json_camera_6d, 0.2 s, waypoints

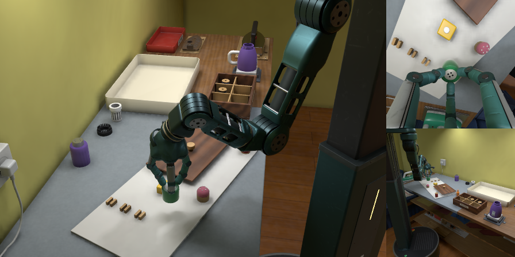R -59 141 1096, 0 85 53, 92 21 -34, 29, tips 0 -21 152, 20 12 153, -20 11 153. Base. Camera 1616, -1 -85 -53
{"arm": {"position": [-0.059, 0.141, 1.096], "rotation": [0.393, -0.488, 0.779, 0.919, 0.205, -0.335], "gripper": 0.029, "thumb": [0.000, -0.021, 0.152], "index": [0.020, 0.012, 0.153], "middle": [-0.020, 0.011, 0.153]}, "base": [0.000, 0.000, 0.000]}

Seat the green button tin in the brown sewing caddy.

{"arm": {"position": [-0.074, 0.101, 1.121], "rotation": [0.493, -0.463, 0.736, 0.870, 0.259, -0.420], "gripper": 0.014, "thumb": [0.000, -0.014, 0.150], "index": [0.010, 0.006, 0.148], "middle": [-0.008, 0.005, 0.148]}, "base": [0.000, 0.000, -0.001]}
